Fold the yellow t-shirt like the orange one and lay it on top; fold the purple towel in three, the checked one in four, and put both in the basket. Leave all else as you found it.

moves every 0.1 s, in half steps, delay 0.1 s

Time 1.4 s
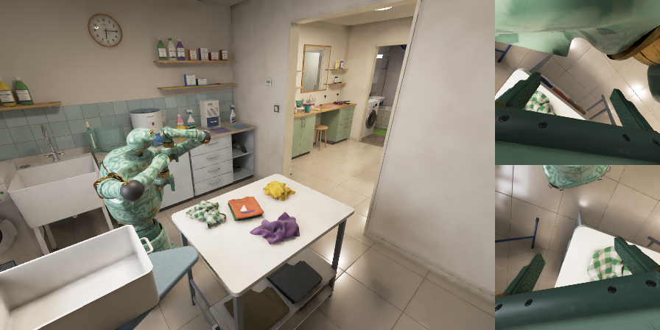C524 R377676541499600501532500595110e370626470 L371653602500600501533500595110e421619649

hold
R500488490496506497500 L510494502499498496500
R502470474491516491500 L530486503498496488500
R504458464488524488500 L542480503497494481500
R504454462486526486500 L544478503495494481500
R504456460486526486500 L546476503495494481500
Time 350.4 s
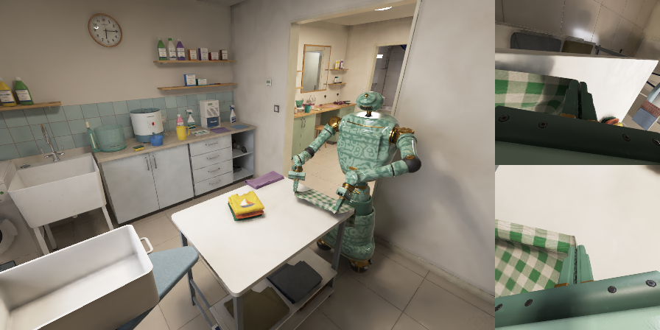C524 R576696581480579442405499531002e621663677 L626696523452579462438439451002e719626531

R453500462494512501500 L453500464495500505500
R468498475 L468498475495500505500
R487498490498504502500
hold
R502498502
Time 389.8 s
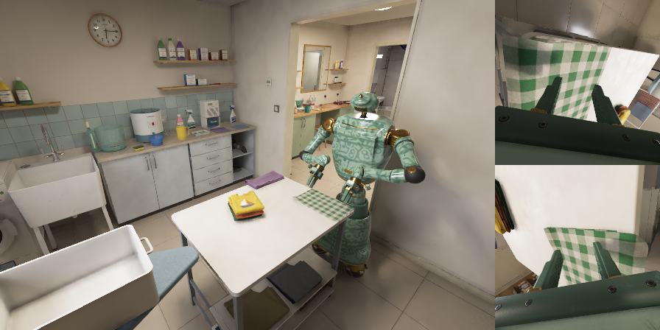C524 R607698605448575459558567547048e619675695 L650699551448575459441434454048e718636518

hold
hold
hold
B492503500
B478508499
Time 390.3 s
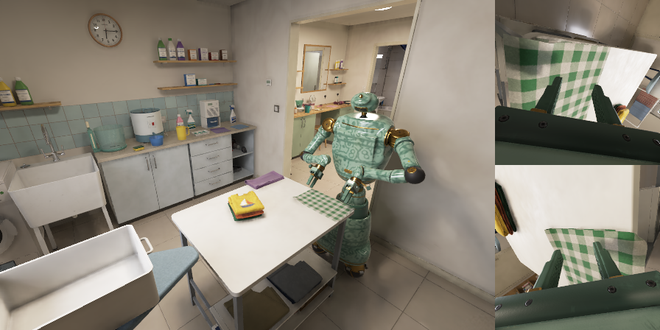C524 R607698605448574459559567546048e621676695 L650699552448574459441433454048e719637519

R506496503 B464513499
B457516499
B458515499
B469511499
B484506499
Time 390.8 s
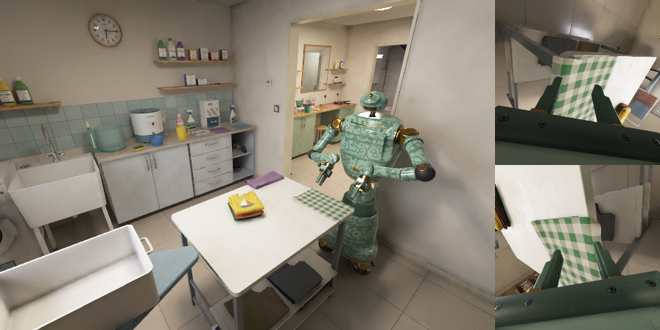C524 R627698612447574459559567546048e638676701 L669698558447574459441433454048e736637524

hold
hold
hold
hold
hold
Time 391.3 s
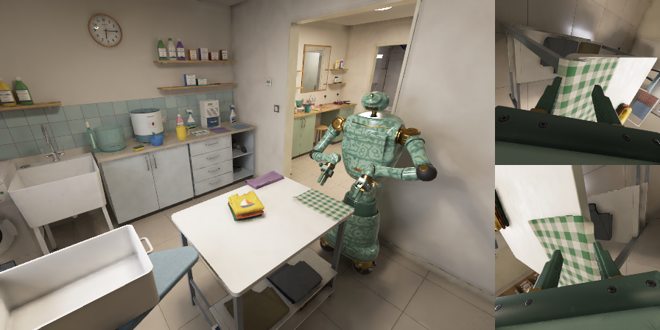C524 R628698613447574459559567546048e642676703 L671699559447574459441433454048e739637525

hold
R496522497 L498522498
R495544495 L497544495
R495556495500498500500 L495554495
R493556493 L493554495500500500503
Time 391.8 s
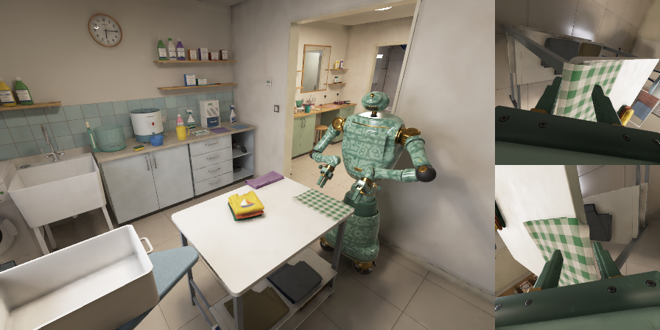C524 R628704612447574459559567546048e642676703 L670704558448574459441433454048e739639526

R489548490 L489546492
R486538488 L486538488
R484520487 L482520487e488498502
R482506487 L482506487e488492500
R482498485 L482498487e490490498
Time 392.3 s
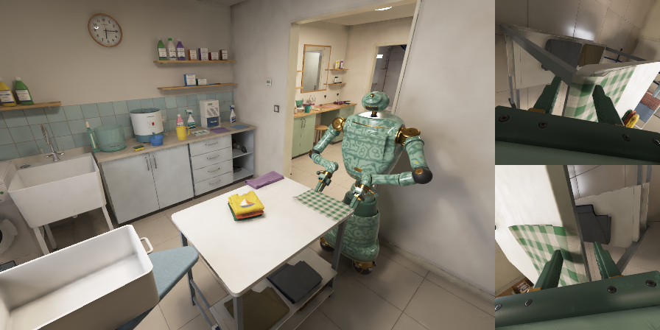C524 R624714609448575459559567546048e641675703 L666714555448574459441433454051e737643529

R484498485 L484498485e492492499
R491498493 L489498490
L496498497
hold
R500500500
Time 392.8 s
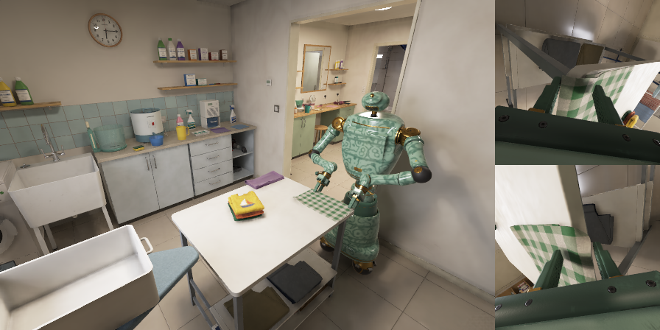C524 R621714607448575459559567546048e639674700 L664714553448574459441433454051e735641528

R500500500
hold
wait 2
R502500502 L502500502
hold
hold
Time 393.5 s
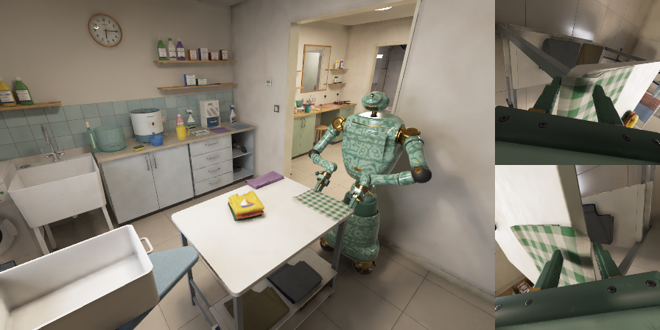C524 R621714607448575459559567546048e639674700 L664714553448574459441433454051e736641528

hold
R504494503500500502491 L504496503500500500488
R505490505500500502480 L506490503500500500477
R507490505500500500500 L507488505
R507490505500500500492 L504488503500498502492
R505490505500500500500 L505490505
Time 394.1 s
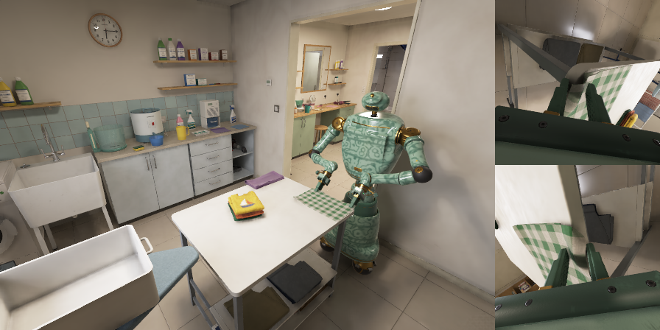C524 R623712608447574459558567546021e640675701 L665713554448575459441434454021e736641528

R505490505500500500492 L504488503500500502492
R506492503 L506490503
R506492503 L504490503500500500500
hold
L502498502
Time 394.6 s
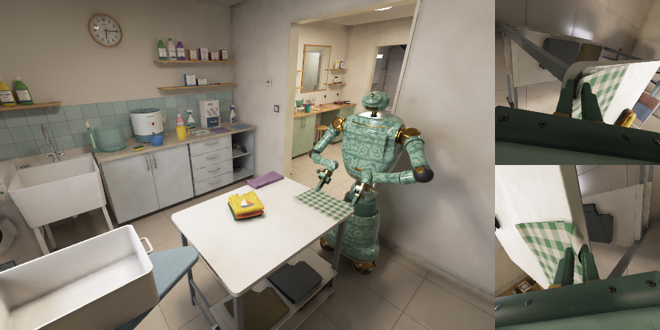C524 R624710609447574458558567546012e640675702 L666710555447574459442433454013e737641528

R500498500
R500498500500500500496 L502500500500500500495
R502498500
L502498502
hold
hold
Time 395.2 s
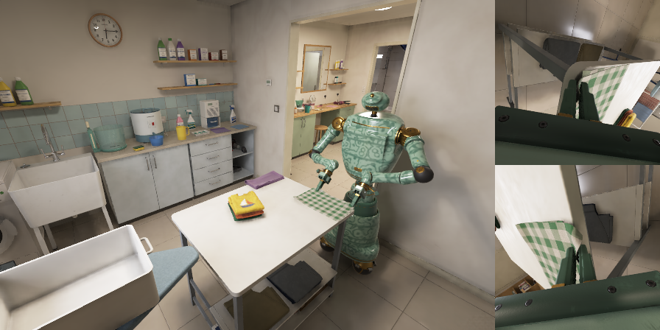C524 R624710609447574459558567546007e640675702 L666710555447574459442433454006e737641528

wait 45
R500498500500500500495 L502500500500500500495
R502498502
hold
hold
L500498502
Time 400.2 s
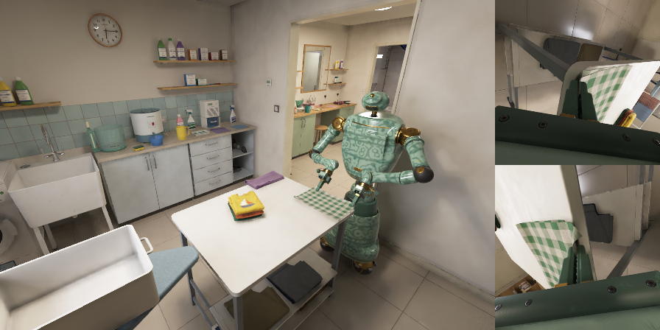C524 R624710609447574458558567546002e640675702 L667710555447574459442433454002e737641528

hold
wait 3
R485484490502500498500 L486482488502500498500
R471466477505500495500e476490470 L471464475503500496500
R462454470505500495500 L465454468503500494500
R462452470503500494500 L465454468505500495500e486454488
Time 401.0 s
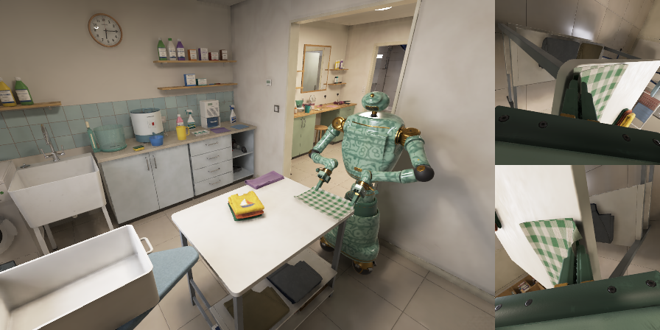C524 R621707607448576459559566547002e638674699 L664706553448575459441434453002e737638526

R464452470503500494500 L465452468505500497500
R464454472503500494500 L465454468503500496500
R464456472502500498500 L464456470
R464456472 L466456472
R464454472 L466454472
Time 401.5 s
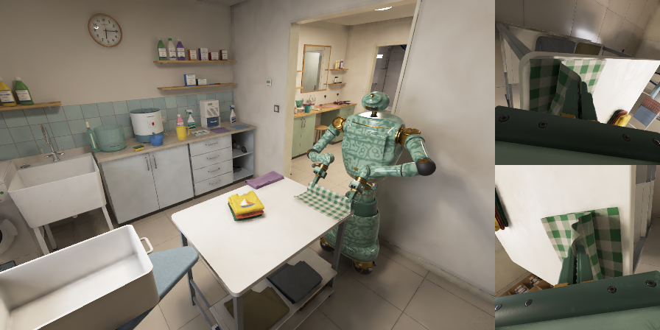C524 R612696600452579461562562549002e633670689 L655696545451579462438438451002e733627524

R464454472 L466454470
R464454472 L464454470
R466454472 L466454470
R466454472 L466454472
R466454472 L466454472
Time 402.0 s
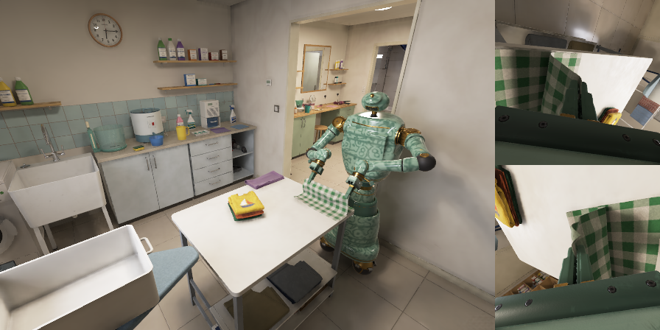C524 R602683592452579462562562549002e628665680 L645683537451579462438438451002e731620523

R466456472 L466456470
R466456472 L466456470e483470503
R466454472 L466456472
R464454472 L466454472
R464454472 L466454470
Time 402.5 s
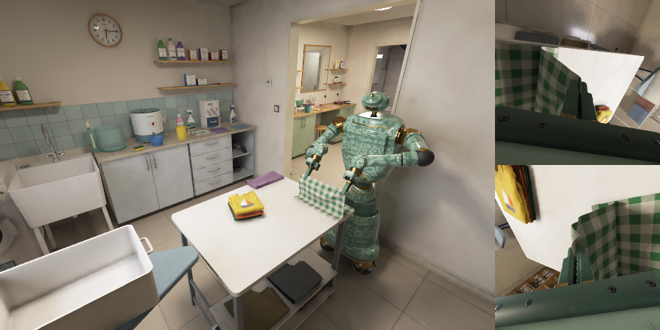C524 R593672584452579462562562549002e624657671 L636672529451579462438438451002e727613524

R466456472 L466458470
R462468470 L462468470
R459480467498500502500 L459480467498500502500
R457486467497500504500 L457486465
R457486467497500504500 L459488465497500504500
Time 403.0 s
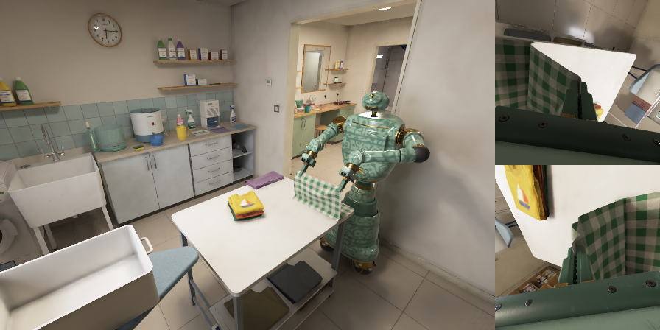C524 R583663577452579462562562549002e621648662 L627664522451579462438438451002e721610527

R459486467497500504500 L459488465497500504500
R460488469497500504500 L462490470497498504500
R475492482 L476492482
R491496494 L491496493498500502500
hold
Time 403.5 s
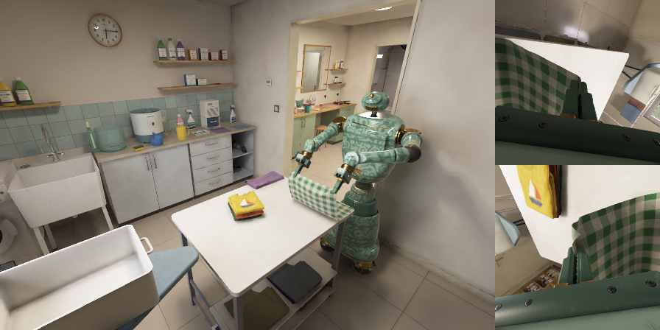C524 R572661568450577460560564548002e620641655 L615661513450577461440436452002e714611531

hold
hold
hold
R491510494500500502500 L493510495
R482522487 L485522490500500502500
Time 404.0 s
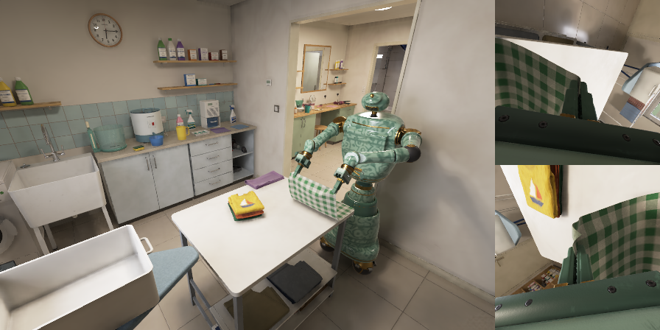C524 R572661568450577460560564547002e620641655 L615661513449577460440436453002e714611531

R478528482498500502500 L480528485497500504500
R478528482497500504500 L482528485
R480526485497500504500 L482526485497500504500
R484524487 L486526488
R502514500 L504516503
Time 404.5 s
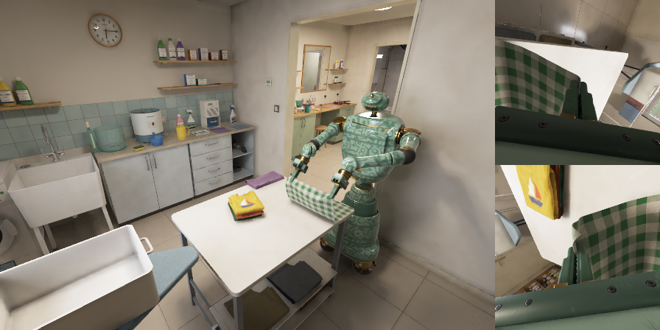C524 R567667564448575459559566547002e622640652 L610668509448575459441434453002e710616534

R522504518 L524504518
R534498528 L534496528500500498500e529488480
R536498530502500498500 L536494528e525484482
R534494528503500496500 L534492528503500496500
R536488528 L534486528
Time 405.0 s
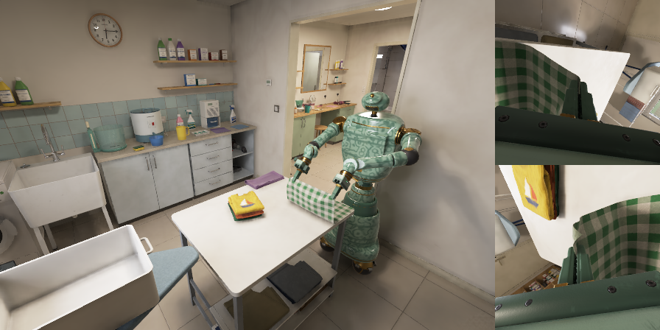C524 R571669568448575459558566547002e621644657 L615669513448575459441434454002e714615531

R536482528502500498500 L536480530502500498500
R536484530503500496500 L536484528502500498500
R532500525 L532502525
R529522523 L527522522502500498500
R527532520502500498500 L525532520
